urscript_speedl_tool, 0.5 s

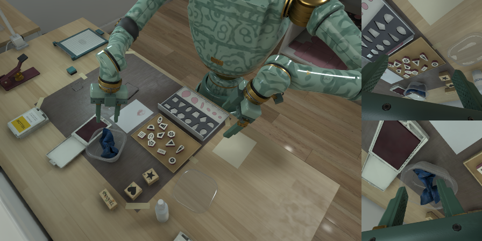R -236 644 494, -22 93 -29, 93 29 24, 46. L 154 577 443, -41 91 3, -7 0 -100, 100. Base. Camera 753, 2 80 60, 100 -2 0

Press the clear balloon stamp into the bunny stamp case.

speedl(in_tool([0.242, 0.089, -0.054, -0.18, 0.42, 0.98]), a=5) # right
rq_move(148) # right
speedl(in_tool([0.000, 0.000, 0.000, 0.00, 0.00, 0.00]), a=5) # left
rq_move(23) # left
set_base([0.000, 0.000, 0.000])
